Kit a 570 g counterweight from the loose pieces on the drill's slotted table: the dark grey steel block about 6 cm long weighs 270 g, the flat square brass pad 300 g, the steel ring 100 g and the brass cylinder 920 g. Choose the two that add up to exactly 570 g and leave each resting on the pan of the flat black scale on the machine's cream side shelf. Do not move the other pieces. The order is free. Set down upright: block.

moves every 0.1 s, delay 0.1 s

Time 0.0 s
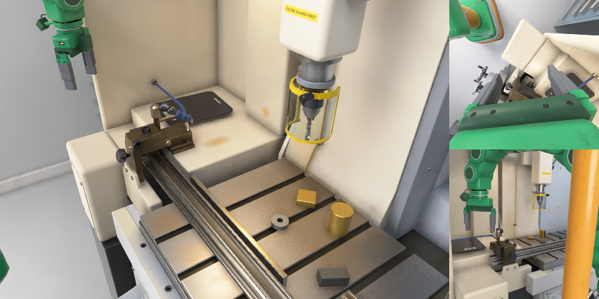C534 R404600484500600500522500598094e364515432

hold
R504500498
R511499494500500499500
R521497488500501497500
R531496483499501495495
R540496479499501495500
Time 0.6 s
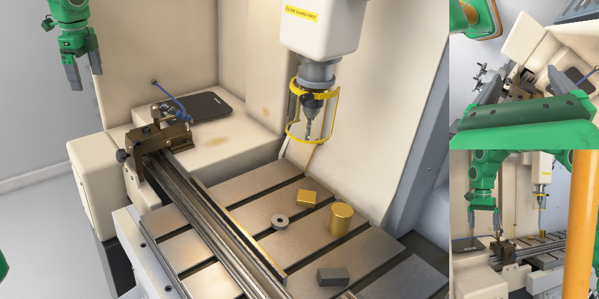C534 R411599480503600499522500597089e366515430

R546495476499501494500
R549495475499501493500
R550495475498501493495
R550496474498501493500
R550497474498501493500
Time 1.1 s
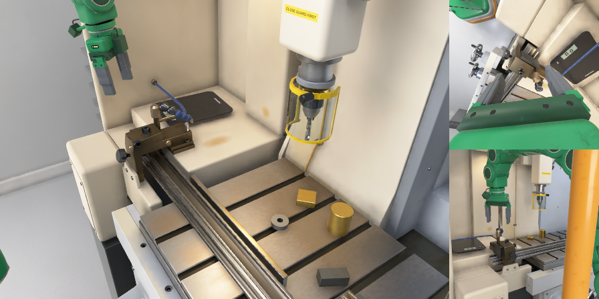C534 R437597467513599497524500597084e376516426

R550498474498501493500
R550499475499501493495
R550501475499501492500
R550504476498501492500
R550508477498501493500
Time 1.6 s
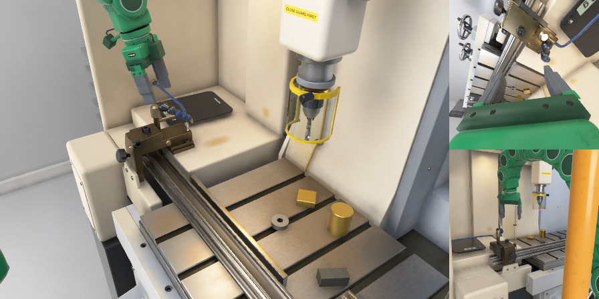C534 R464597453525597493526500597079e388519422

R550510478498501493495
R550513478498500492500
R548518479498500492500
R548522481498500493500
R547523483498500493500
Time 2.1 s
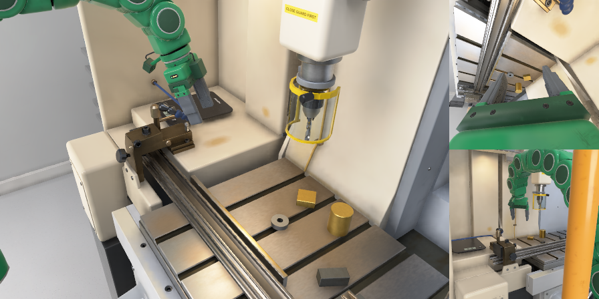C534 R490604441536593490527500596074e404527420

R546525483499500492500
R546527484499500492500
R545527484498500493500
R544527485498500493500
R543530486499500493500
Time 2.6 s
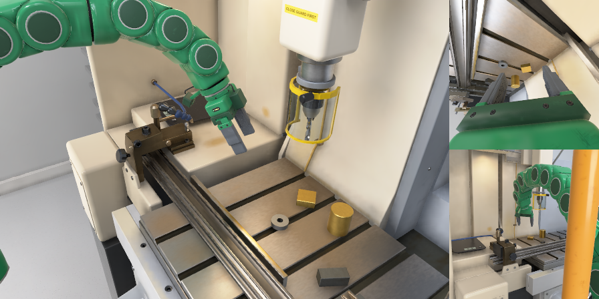C534 R515619432546588486527501596074e420541418

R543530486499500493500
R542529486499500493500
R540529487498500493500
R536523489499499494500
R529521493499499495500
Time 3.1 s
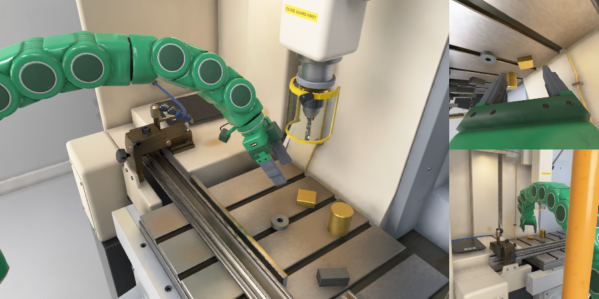C534 R538635424555582484528500596074e436558417

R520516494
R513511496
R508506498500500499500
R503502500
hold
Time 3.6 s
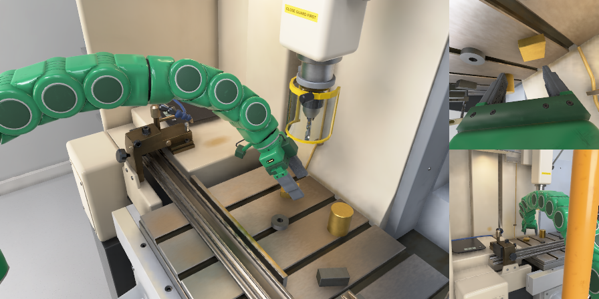C534 R546641421558580483527500596074e444568415

R500499500
hold
hold
R498500502501500502500
R496500505502499504500
R492501509502499508500
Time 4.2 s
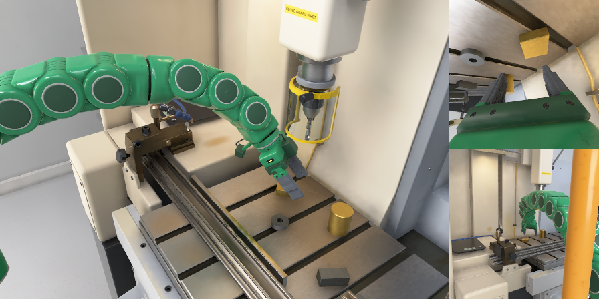C534 R546641422557581484527500596074e444568415

R488501512503498511500e505506507
R487501514504498513500e507509508
R486501514504498514500
R487503512503498513500
R490502511502498510500
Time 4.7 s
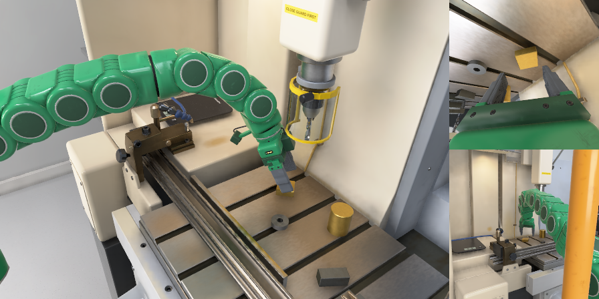C534 R539642429539592491524499597074e447571418

R493499508501499507500
R495501505501499505500
R498501502
hold
R500500500500500501500
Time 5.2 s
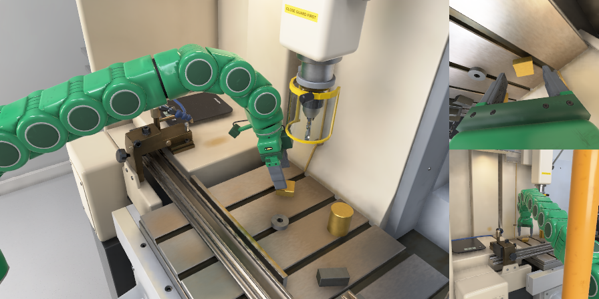C534 R536642432530595494522499598074e450576419

hold
R500499500
hold
hold
hold
R501498500
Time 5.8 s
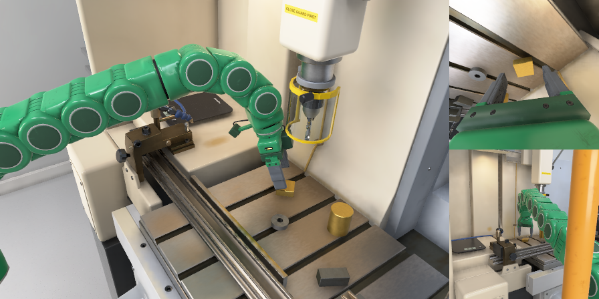C534 R536642432529595494522499598074e450577419

hold
hold
hold
R501505500499500500500
R503510499499499500500
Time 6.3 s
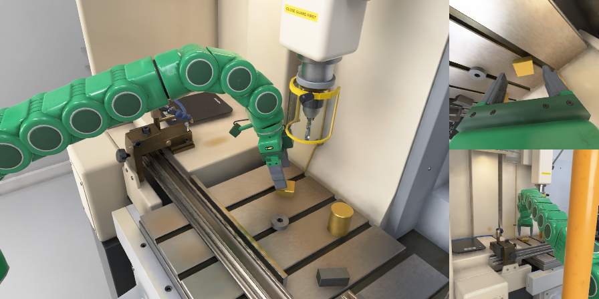C534 R537642432529595494522499598074e451577419

R504514499
R505515499
R504513500
R502509499
R501505500
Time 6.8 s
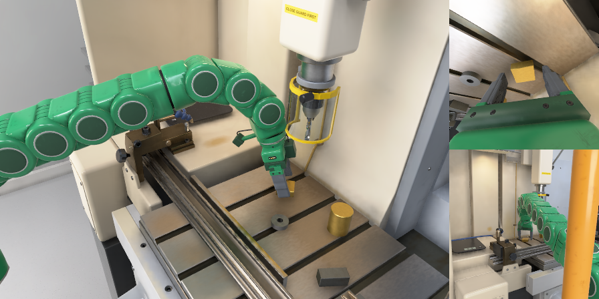C534 R539649431529595493521500598074e453582420

hold
hold
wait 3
R499501500
hold
hold
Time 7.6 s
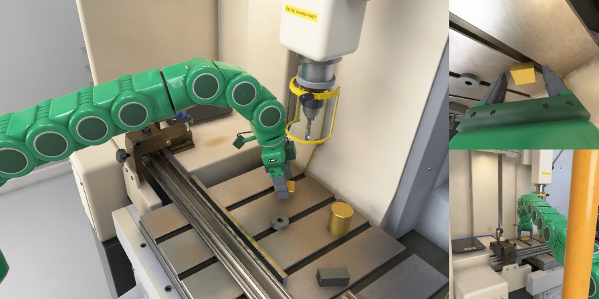C534 R539650431529595493521500598074e453582420

hold
R500500500500500500460
R500500500500500500460
R499500500500500500463
hold
hold
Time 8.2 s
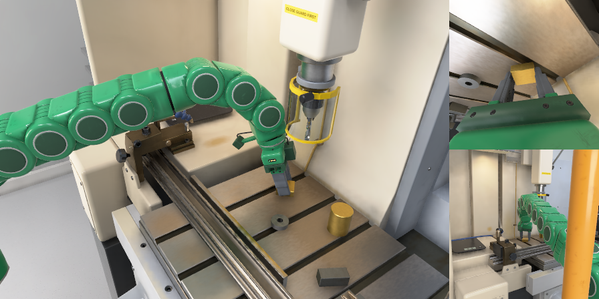C534 R539650431529595493521500598043e453582420

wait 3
R499494502
R496487505500499500500
R491479510500497500500
R486473516500496501500
R481469524500493502500
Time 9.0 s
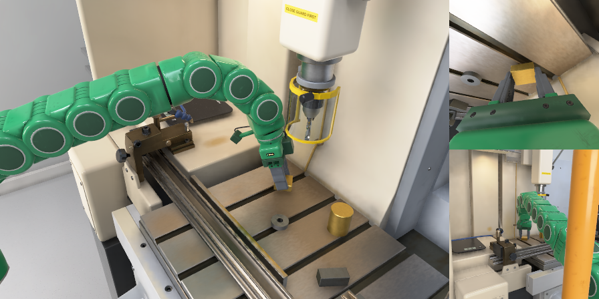C534 R537646434529595494519500598043e451579421

R477469531501490503500
R474471535501489504500
R471474538500488504500
R471477539500487503500
R471479540500487502500
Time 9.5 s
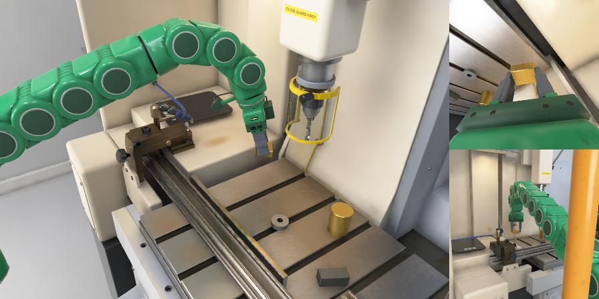C534 R524631450525597499502500600043e443567427

R470482542500487502500
R470486542500488501500
R470491542500488500500
R469494544500488500500
R470496543501489499500
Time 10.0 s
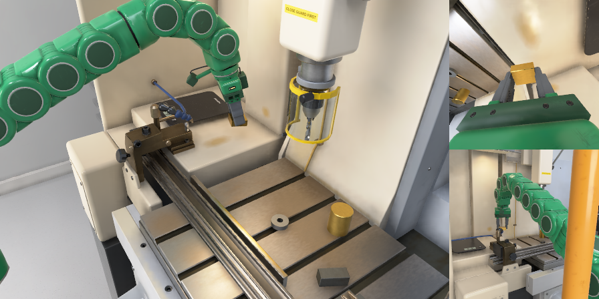C534 R508623473522597505478501598043e433559437

R470497543501489498500
R470500544501489498500
R470503543501490498500
R470504544502490498500
R471506543502491498500
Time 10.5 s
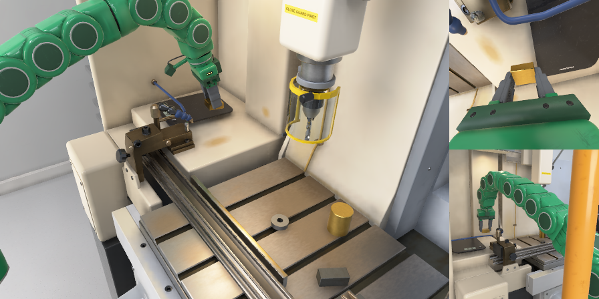C534 R491623497524597510458500591043e421555449

R473509539501492498500
R476512534501493498500
R483513527501494498500
R489514520501496499500
R493513512
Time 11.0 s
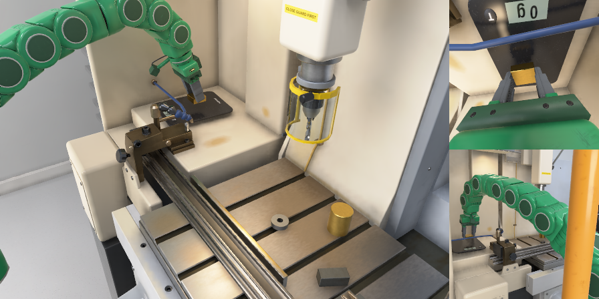C534 R478629517525595516446501584043e412557459

R496511507
hold
R500501500
hold
hold
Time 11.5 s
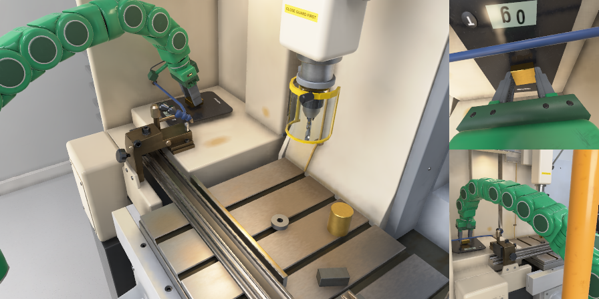C534 R476634521525595517444500583043e411559461

hold
R500501500
R500504500
R500505500
R499505500
R499505500
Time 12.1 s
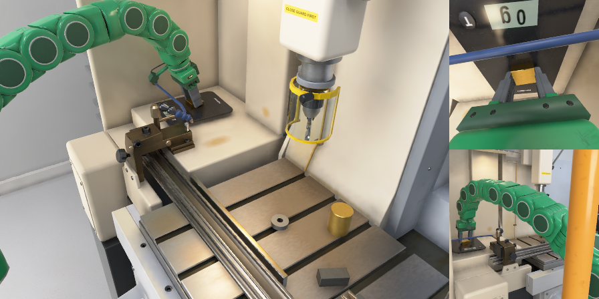C534 R476636521525595517444500583043e411560462

R500499500
hold
hold
hold
hold
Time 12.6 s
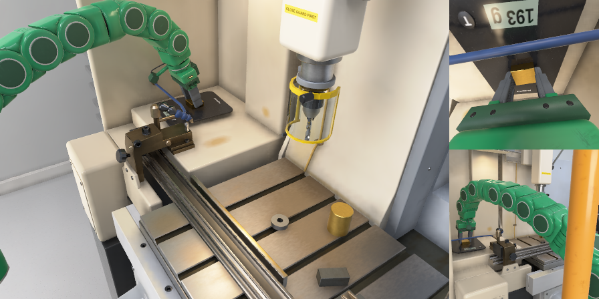C534 R476636521525595517444500583043e412560462

hold
R499500500500500500520
hold
hold
hold
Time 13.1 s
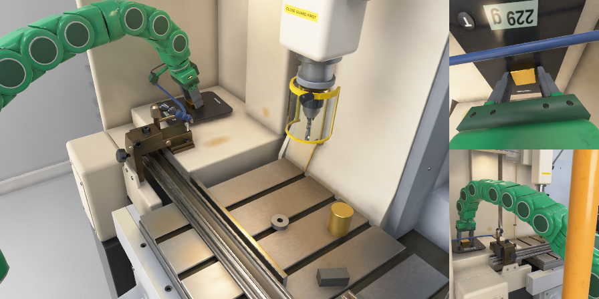C534 R476636521525595517444500583062e411560462

hold
hold
R500492498
R500483495
R505476485501502500500
